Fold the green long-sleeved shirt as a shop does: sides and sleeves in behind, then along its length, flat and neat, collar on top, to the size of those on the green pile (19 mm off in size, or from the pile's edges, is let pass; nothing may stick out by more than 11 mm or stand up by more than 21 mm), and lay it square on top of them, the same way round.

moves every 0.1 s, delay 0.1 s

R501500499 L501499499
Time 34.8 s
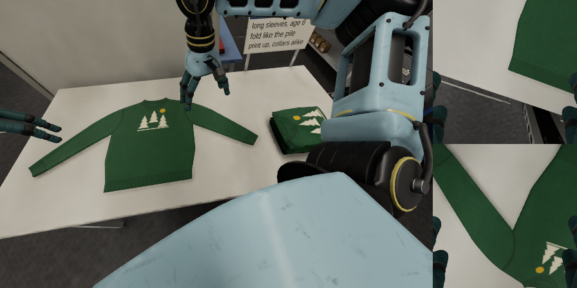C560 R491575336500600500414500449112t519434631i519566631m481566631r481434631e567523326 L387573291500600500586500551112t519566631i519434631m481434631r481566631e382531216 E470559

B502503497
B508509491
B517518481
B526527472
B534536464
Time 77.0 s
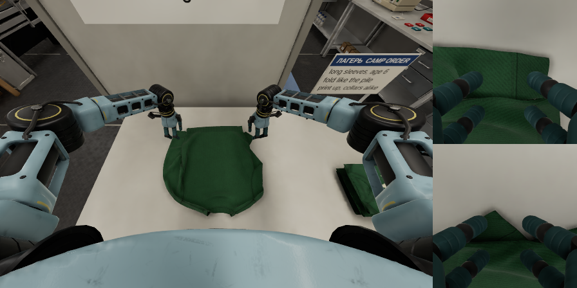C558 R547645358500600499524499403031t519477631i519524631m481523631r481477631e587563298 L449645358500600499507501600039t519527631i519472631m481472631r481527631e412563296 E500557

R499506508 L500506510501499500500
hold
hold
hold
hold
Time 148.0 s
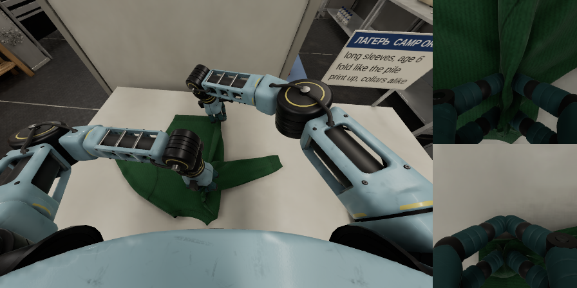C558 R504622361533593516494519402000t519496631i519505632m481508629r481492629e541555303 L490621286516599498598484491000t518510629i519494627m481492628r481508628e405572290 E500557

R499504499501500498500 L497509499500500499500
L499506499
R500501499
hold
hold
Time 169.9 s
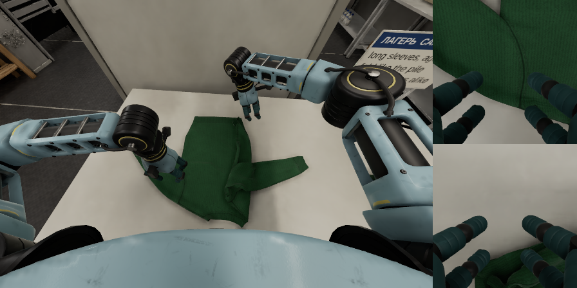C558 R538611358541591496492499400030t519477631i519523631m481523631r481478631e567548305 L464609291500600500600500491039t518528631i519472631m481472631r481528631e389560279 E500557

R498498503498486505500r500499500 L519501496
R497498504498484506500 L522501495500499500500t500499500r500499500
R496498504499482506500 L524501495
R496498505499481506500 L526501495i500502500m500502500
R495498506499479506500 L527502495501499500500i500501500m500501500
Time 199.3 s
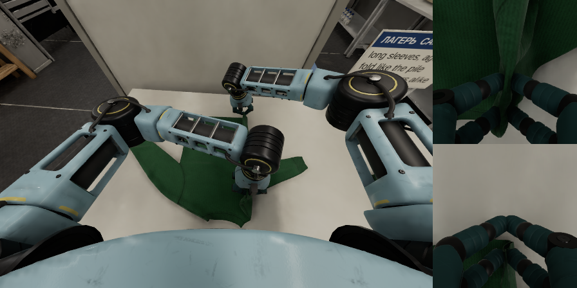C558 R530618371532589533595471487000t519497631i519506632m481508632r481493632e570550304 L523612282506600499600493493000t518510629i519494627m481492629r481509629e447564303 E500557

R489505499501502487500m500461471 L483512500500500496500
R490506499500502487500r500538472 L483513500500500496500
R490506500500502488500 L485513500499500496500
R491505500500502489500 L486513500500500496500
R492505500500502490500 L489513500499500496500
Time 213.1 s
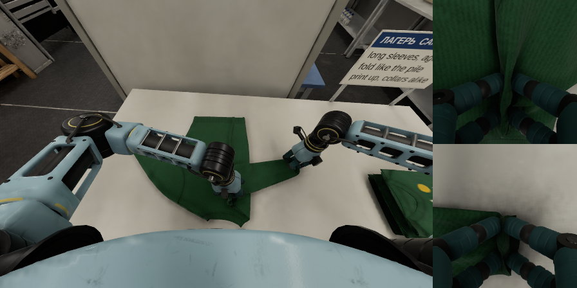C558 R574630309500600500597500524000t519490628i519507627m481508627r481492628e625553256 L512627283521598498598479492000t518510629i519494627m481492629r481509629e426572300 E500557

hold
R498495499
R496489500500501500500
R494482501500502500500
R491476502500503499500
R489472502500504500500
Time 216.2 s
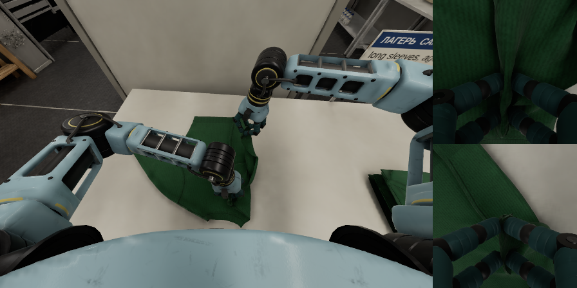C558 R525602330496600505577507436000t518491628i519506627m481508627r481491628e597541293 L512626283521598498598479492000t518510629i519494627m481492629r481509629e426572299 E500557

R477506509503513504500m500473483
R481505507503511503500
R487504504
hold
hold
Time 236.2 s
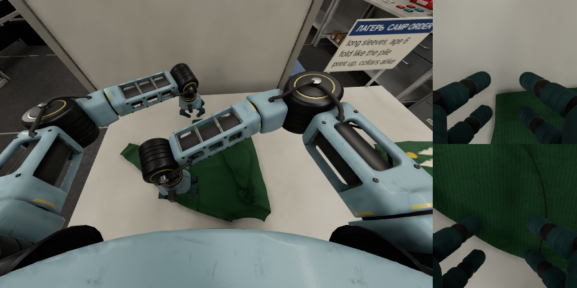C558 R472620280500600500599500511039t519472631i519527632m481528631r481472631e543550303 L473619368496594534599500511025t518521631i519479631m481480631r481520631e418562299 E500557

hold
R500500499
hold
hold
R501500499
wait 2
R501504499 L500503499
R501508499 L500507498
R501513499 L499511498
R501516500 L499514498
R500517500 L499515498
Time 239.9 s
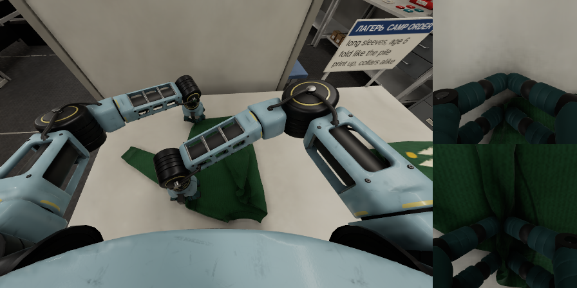C558 R475630280499600500599501511000t519490629i519506628m481508628r481492628e545554304 L474628368496594534599500511000t518508629i519496628m481491629r481507628e420566299 E500557

Li500517490
Rm500474484 Lt500502502i500494503m500495502r500506502
Lt500499500i500502500m500505499r500496499
Rt500519490i500474483m500473483r500527482 L501501499t500493497i500511495m500513494r500488495
Ri500473482m500472482r500528482 L501501499t500485492i500523486m500524487r500477488
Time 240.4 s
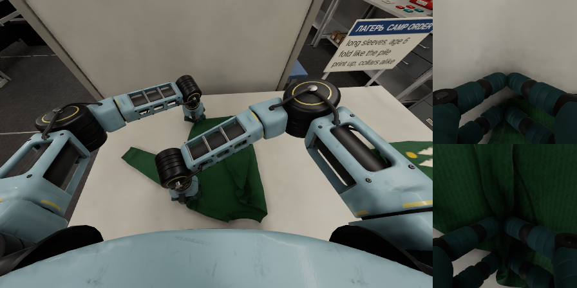C558 R476630280499600500599501511000t519490629i519506628m481507628r481492628e546554304 L475628368496594534599500511000t518508630i519495629m481491629r481508629e420566299 E500557

Lt500480489i500529480m500530480r500470481
Rr500529481 Lt500481489i500528480m500531480r500470480
Li500528480m500531479
Lt500481489
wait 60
R502499500 L501499499
R503496500 L502497499501500501500
R504492500 L503494500
R505488499 L504491500501500502500
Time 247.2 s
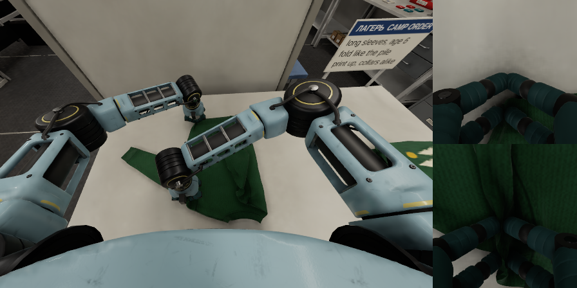C558 R476629280499600500599501511000t519490629i519506628m481507628r481492628e546554304 L475628368496594534599500511000t518507629i519497628m481492629r481507629e420566299 E500557

R505486499 L505489500501499502500t500500502i500499503m500496502r500505502
R505485499 L505489499501499503500
R504487499 L505490500i500500502
R504489500 L504492500t500496500i500504500
Lt500495500i500505500
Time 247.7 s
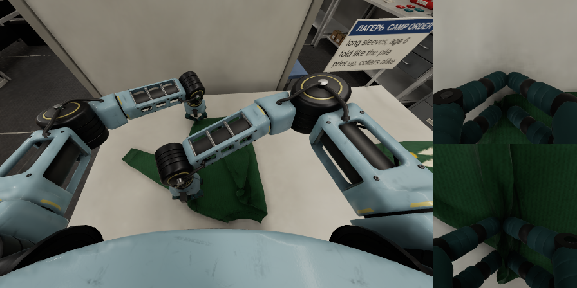C558 R478624280499600500599501511000t519490629i519506628m481507628r481492628e548551304 L477624368493593535599503512000t518508631i519495632m481489631r481511630e422564300 E500557

R502496500 Lt500494499
Lt500493499i500505499
Lt500492496i500511494m500508497r500493497
Lt500484491i500526485m500522489r500479490
Lt501481489i500526482m500526486r500476487
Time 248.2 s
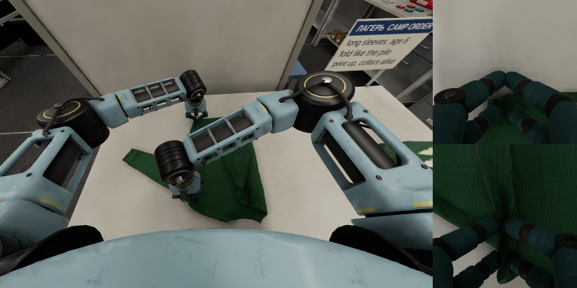C558 R478623281499600500599501511000t519490629i519506628m481507628r481492628e549550304 L477623368493593535599503512000t518506632i519495633m481491630r481509630e422564300 E500557

Lt500486492i500520487m500516492r500485493
Lt500491494i500514490m500510495r500490495
Lt500501498i500501496m500500499r500501500
Lt500508500i500492499m500493502r500507502
Lt500511500i500489500m500490502r500509502
L500500499500500499500t500510501i500490501r500509502
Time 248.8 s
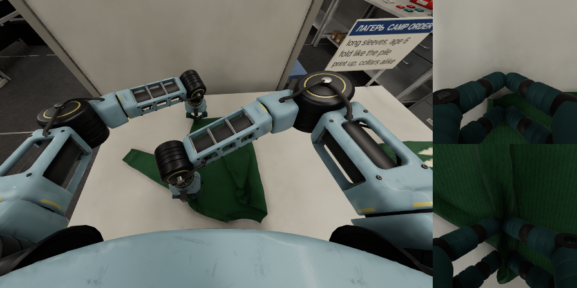C558 R478623281500600500599500511000t519490629i519506628m481507628r481492628e549550304 L477623368493593535599503512000t518507630i519493630m481493629r481507629e422564300 E500557

Lt500508501i500491501m500491501r500509501
Lr500506501
L500500498500501499500t500505500i500494500m500494500r500506500
Li500496500
L501500498499500499500t500504500i500495500m500495500r500505500
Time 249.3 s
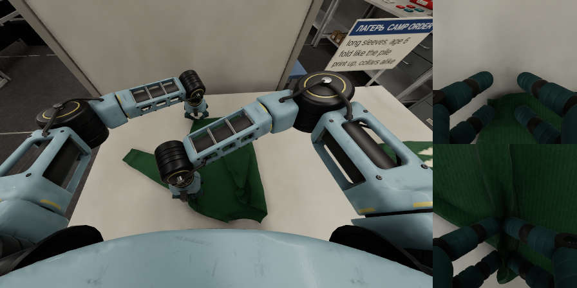C558 R478623281500600500599500511000t519490629i519506628m481507628r481492628e549550304 L477623368494594535599502512022t518519631i519481631m481482631r481518631e422564300 E500557

L501500499499500499500i500497500
Lt500503500i500497500m500496500r500504500
L500500499500500499500m500498500r500502500
L500499499500500499500t500501500
hold
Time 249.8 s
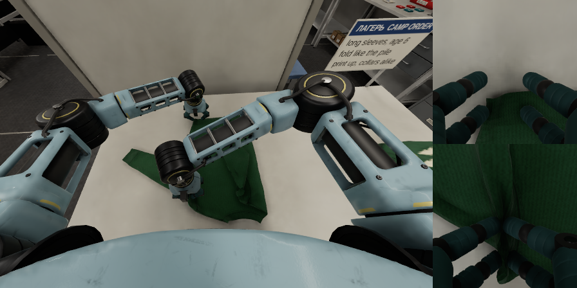C558 R478623281500600500599500511000t519490629i519506628m481507628r481492628e549550304 L477624368495594534599501511032t518524631i519476631m481476631r481524631e421564300 E500557

hold
hold
L502501498
L503503496
L504505495
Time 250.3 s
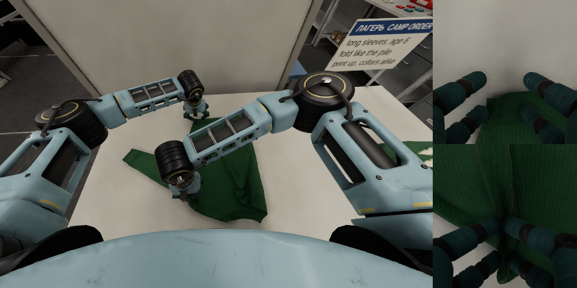C558 R478623281500600500599500511000t519490629i519506628m481507628r481492628e549550304 L477624368496594534599500511032t518524631i519476631m481476631r481524631e421564300 E500557

L504506495
L503507497
L502508498
L501508499
L500507499
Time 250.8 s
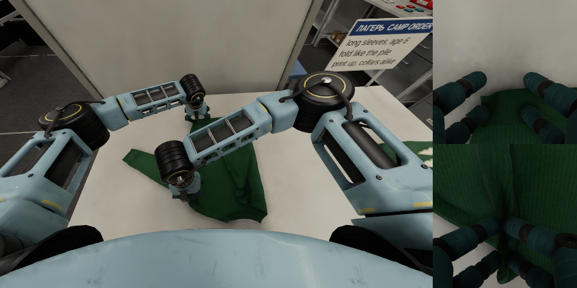C558 R478623281500600500599500511000t519490629i519506628m481507628r481492628e549550304 L478627367496594534599500511032t518524631i519476631m481476631r481524631e422566300 E500557

hold
L500503498t500499500i500502500m500501500r500499500
L501503499t500496499i500507498m500506499r500494499
L502503499t500496500i500504500m500504500r500496501
L503502499t500494499i500509498m500509498r500492499
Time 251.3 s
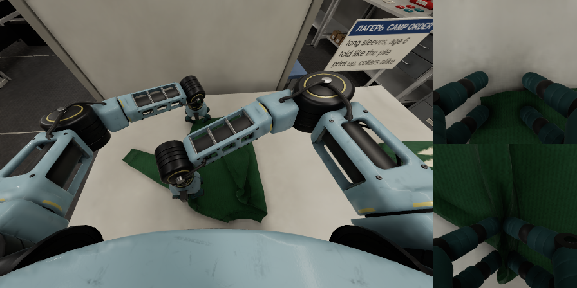C558 R478623281500600500599500511000t519490629i519506628m481507628r481492628e549551305 L478628367496594534599500511027t518522631i519479631m481478631r481522630e422566300 E500557

Lt500488496i500517494m500518494r500483494
Lt500485494i500522491m500522491r500478491
Lt500503502i500495502m500496502r500504502
L501500499t500509503i500488504m500488504r500513505
Lt500508504i500487505m500487505r500513506
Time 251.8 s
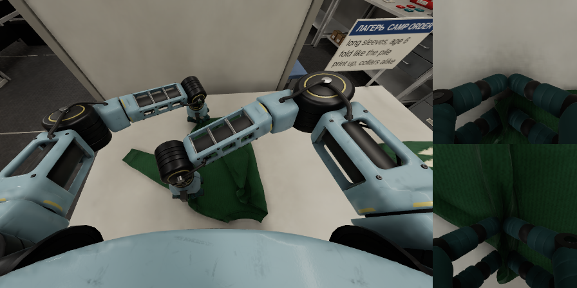C558 R478623281500600500599500511000t519490629i519506628m481507628r481492628e549551304 L479628367496594534599500511005t518513629i519492627m481490628r481510627e422566300 E500557

Li500494502m500490503r500512504
L502502499m500496502r500506503
Lt500496499i500506499m500506499r500496499
Lt500492497i500514495m500515495r500487496
Lt500488495i500519492m500521492r500482493
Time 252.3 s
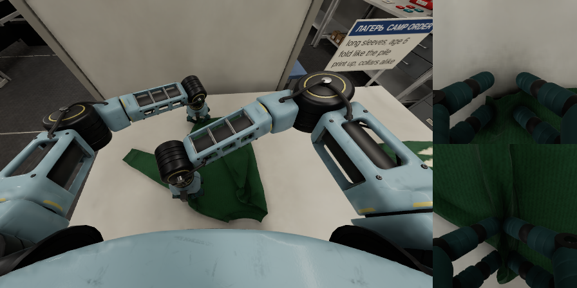C558 R478623281500600500599500511000t519490629i519506628m481507628r481492628e549551305 L479628367496594534599500511016t518517631i519484630m481482631r481516630e423566300 E500557

L501502500t500491497i500514495m500516494
Lt500505503i500491504m500493503r500509504
L501500499t500507503i500491505m500494503r500507503
Lt500502501i500497502m500500501r500501501
Lt500501501i500496502m500497502r500505503
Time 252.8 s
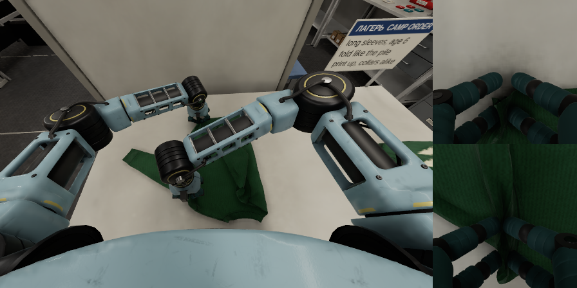C558 R478623281500600500599500511000t519490629i519506628m481507628r481492628e549551305 L479628367496594534599500511009t518514631i519489630m481488630r481510629e423566300 E500557

L502501499t500496499i500504499m500503499r500498500
Lt500492497i500511495m500511495r500490496
Lt500487494i500519490m500519491r500483492
Lt500490496i500515493m500515493r500486494
Lt500495499i500508497m500512496r500490496
L500501499t500491496i500514493m500518491r500483491
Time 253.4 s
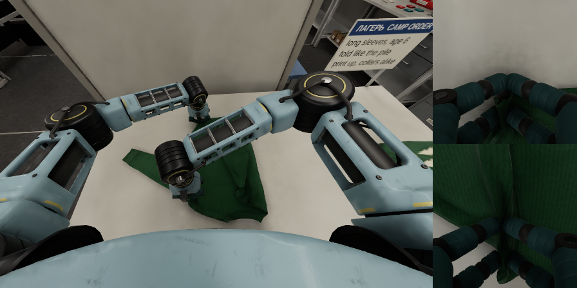C558 R478623281500600500599500511000t519490629i519506628m481507628r481492628e549551304 L480628367496594534599500511000t518508629i519496628m481491629r481507629e423566300 E500557

L501501500t500489495i500516491m500521489r500481490
Lt500490495i500515492m500520490r500481491
Lt500491496i500514493m500518491r500483492
Lt500492496i500513493r500484492
Lt500492497i500512494m500517492r500485493
L500501499t500493497i500511494m500516492r500486493
Li500510495m500515493r500487494
Lt500493497
Lt500492497i500512494m500517492r500485493
Lt500485492i500522486m500526484r500475485
Lt500481489i500527481m500531479r500471480
Lm500532479r500470480
hold
Lr500470479
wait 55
L500498500
L501495500501500501500
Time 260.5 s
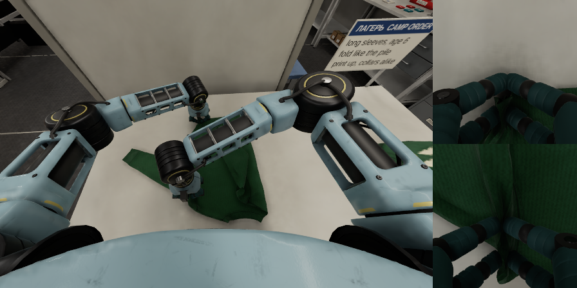C558 R478623281500600500599500511000t519490629i519506628m481507628r481492628e549551305 L480628367496594534599500511000t518507629i519497628m481491630r481507629e424566300 E500557

L501491501501500502500
L501488501501500503500
L501487500t500501502i500498503m500497501r500505502
L501488500501499502500
L501492500t500500502i500499503
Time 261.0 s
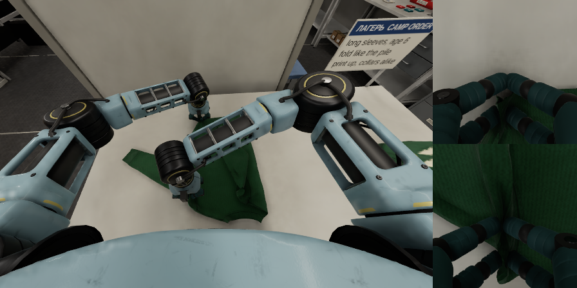C558 R478623281500600500599500511000t519490629i519506628m481507628r481492628e549550304 L480625367494594535599503511000t518508630i519496629m481491630r481508629e424565301 E500557

Lt500497501i500503501
Lt501495500i500504500m500498501
Lt501494500i500506500
Lt500493499
Lt500494497i500509496m500506498r500494498
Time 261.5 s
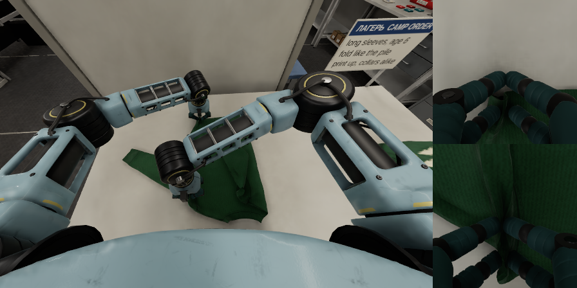C558 R478623281500600500599500511000t519490629i519506628m481507628r481492628e549550304 L480623368493593535599503512000t519507633i519494633m481488631r481512631e425564301 E500557

Lt500489494i500516491m500514495r500487495
Lt500493495i500512493m500511496r500490496
Lt500500498i500501497m500501500r500499500
L500500498500501499500t500505499i500494499m500497501r500503501
Lt500506500i500492499m500495501r500505501
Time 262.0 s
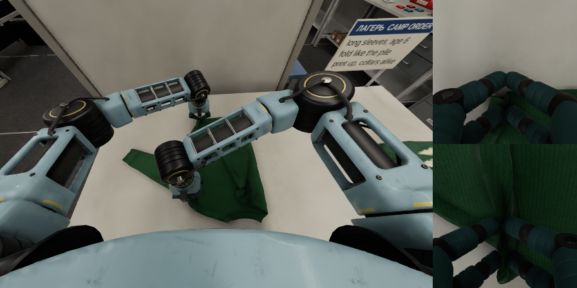C558 R478623281500600500599500511000t519490629i519506628m481507628r481492628e549550304 L480623368493593535599503512000t519507631i519494632m481492630r481508630e425564301 E500557

L499500498t500506500i500493500m500494501r500507501
L499500498499500499500t500506501i500493500m500494501r500507501
L499500498499500498500t500504500m500496500r500504500
L499500498t500504500i500496500m500496500r500503500
L499500498m500498500
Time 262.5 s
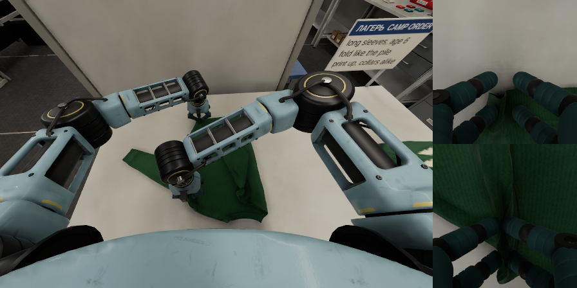C558 R478623281500600500599500511000t519490629i519506628m481507628r481492628e549550304 L480624367495594534599501511014t519515631i519485631m481485631r481516631e424564301 E500557

L499500498500500499500
Li500499500
hold
hold
L500502500
L500504500
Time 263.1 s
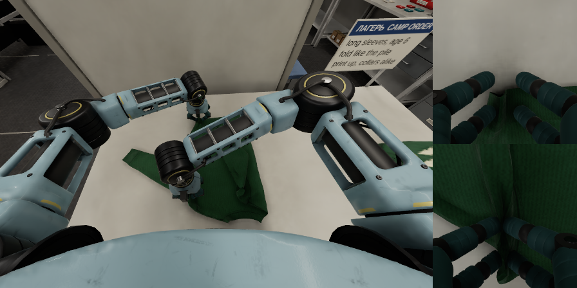C558 R478623281500600500599500511000t519490629i519506628m481507628r481492628e549550304 L480624367496594534599500511018t519517631i519483631m481483631r481517631e422564300 E500557

L499507501
L499508501
L499508501
L500506500
hold
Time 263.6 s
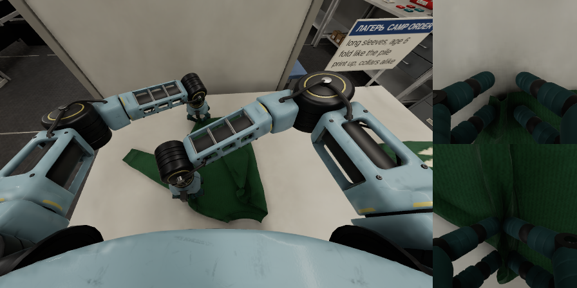C558 R478623281500600500599500511000t519490629i519506628m481507628r481492628e549550304 L479627368496594534599500511018t519517631i519483631m481483631r481517631e423566300 E500557

hold
L500500499
Lt500499500i500501500m500501500r500499500
hold
Lt500498499i500504499m500504499r500497499
Lt500493497i500511496m500511496r500490496
Lt500498499i500504499m500504499r500497499
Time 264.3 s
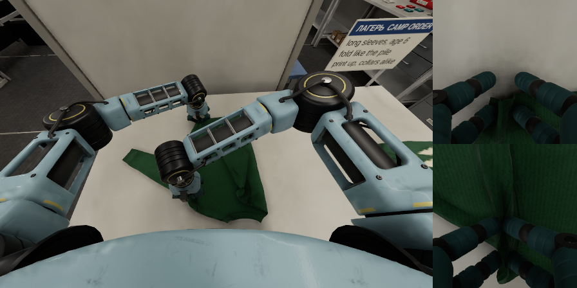C558 R478623281500600500599500511000t519490629i519506628m481507628r481492628e549550304 L479627368496594534599500511015t519516631i519485631m481485631r481515631e423566300 E500557

Lt500494498i500509496m500509496r500491497
Lt500502502i500496502m500496502r500503502
Lt500500501i500502500m500503500r500498500
Lt500500502i500497503m500498502r500501502
Lt500496499i500506498m500506498r500494498
Lt500499500i500498501m500498501r500501501
Lt500496499i500507498m500507498r500494498
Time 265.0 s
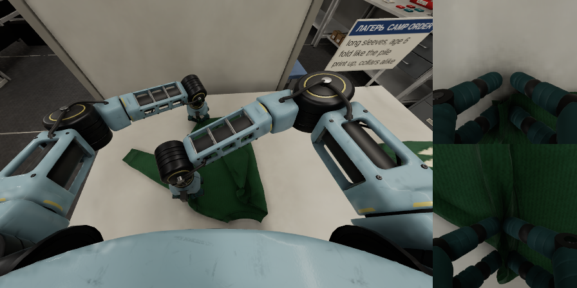C558 R478623281500600500599500511000t519490629i519506628m481507628r481492628e549550304 L479627368496594534599500511005t519512631i519490630m481490630r481510630e423566300 E500557

Lt500498501i500501502m500502501r500498501
Lt500497501
Lt500497501i500501502m500503501r500497501
Lt500496500i500504500m500505500r500496500
Lt500495500i500505500m500506500r500495500
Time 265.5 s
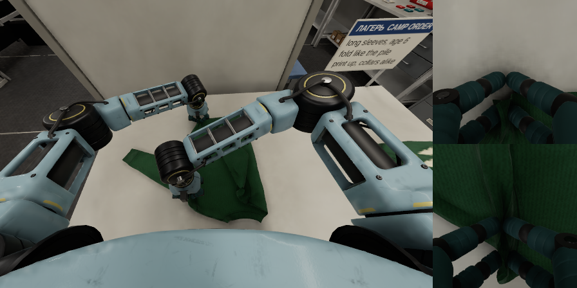C558 R478623281500600500599500511000t519490629i519506628m481507628r481492628e549550304 L479627368496594534599500511000t519508631i519493631m481491632r481509631e423566300 E500557

Lt500494500i500506500m500507500r500494500
Lt500494499i500506499m500506499r500493499
Lt500493497i500510495m500511495r500490496
Lt500485492i500523487m500524487r500477488
Lt500477486i500534477m500535477r500466478
Lt500473483i500539471m500540470r500460471
Lt500474483i500539471
Li500539470
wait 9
L501499499
L501496500500500501500
L502492500501500502500
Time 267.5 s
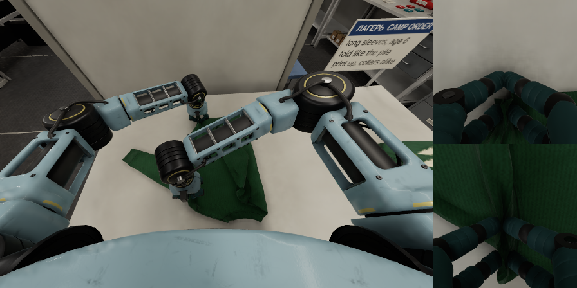C558 R478623281500600500599500511000t519490629i519506628m481507628r481492628e549551305 L479627368496594534599500511000t519504631i519495632m481493633r481509633e423566300 E500557

L502489500501500503500
L502488499
L502489499501499502500
L502493499
hold
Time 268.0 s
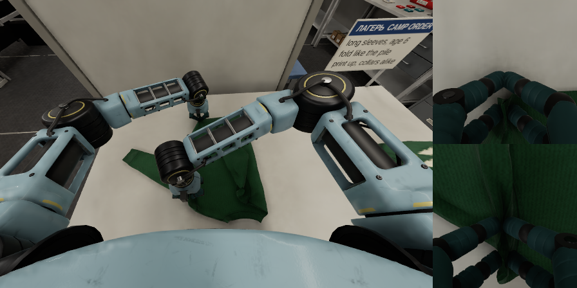C558 R478623281500600500599500511000t519490629i519506628m481507628r481492628e549550304 L479624368494594535599503511000t519504631i519495632m481493633r481509633e424564301 E500557

hold
hold
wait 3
R503495499 L502497499501500501500
R507491499 L504496500501500502500
R511485500 L507494500501500504500
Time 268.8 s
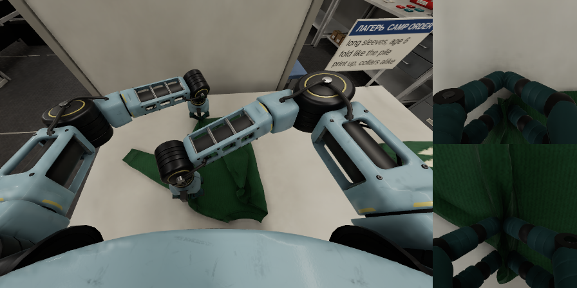C558 R479622281500600500599500511000t519490629i519506628m481507628r481492628e549550304 L480623368492593535599503512000t519504631i519495632m481493633r481509633e424564301 E500557

R515482500 L509493500502500505500
R517482500 L510493500502499505500
R518484500 L511493500502499505500
R518487500 L510494500502499505500
R518489500 L510495500502499506500
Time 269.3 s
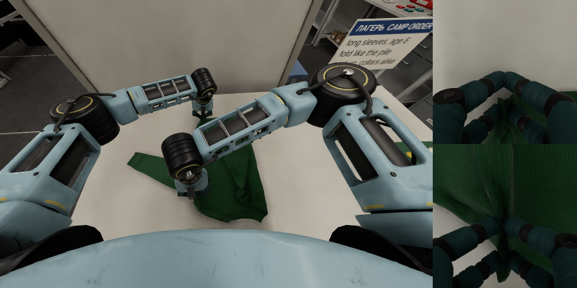C558 R484616281499600500599501511000t519490629i519506628m481507628r481492628e555547305 L483620369487592537599509513000t519504631i519495632m481493633r481509633e429562302 E500557

R518492501500500501500 L510495500502499506500
R518493501 L510496500502499507500
R519495501500500502500 L510496500502499507500
R519495501500500502500 L510497500502499507500
R519496500499500503500 L510497500502499507500
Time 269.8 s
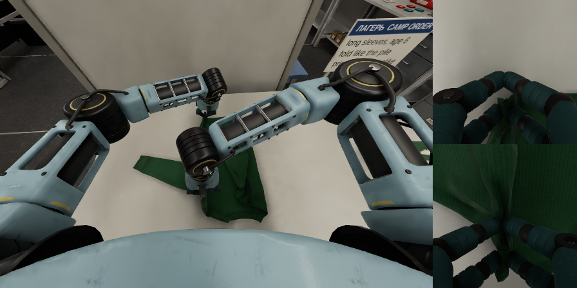C558 R491613282498600500599502511000t519490629i519506628m481507628r481492628e563545305 L487619369478590539597517514000t519504631i519495632m481493633r481509633e436561303 E500557

R518497500499500503500 L510498499502499507500
R518500500499500503500 L510499499503499506500
R517502501500500503500e524499495 L509499499503499506500
R517504500500500503500 L509500500503499506500
R517506500500500503500 L509501500502499506500
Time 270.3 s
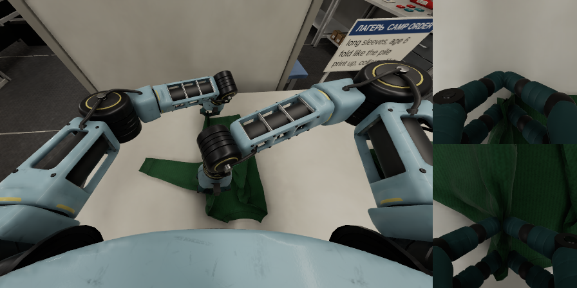C558 R498613282493600499599507511000t519490629i519506628m481507628r481492629e573545304 L490619369470586541595525516000t519504631i519495632m481493633r481509633e443560304 E500557

R516508500500500504500 L508503500502499506500
R516510500499500504500 L508503499502499506500
R514511500499500504500 L507503499502499506500
R513511500499500504500 L507503499502499505500
R511512500500500504500 L507504499502499505500
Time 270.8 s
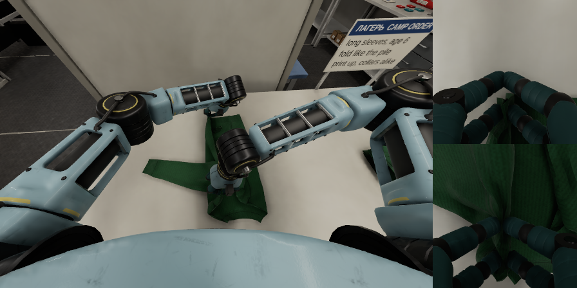C558 R504617283487599498599513511000t519490629i519506628m481507628r481492629e584547300 L493620370462582543592533519000t519504631i519495632m481493633r481509633e452561303 E500557

R509513500500500504500 L507505499502499505500
R508514500 L506506499501499505500
R507515500500500503500 L505506500501499505500m500540469
R506514500500500503500 L505505499501499504500
R504512499 L504503499501500503500
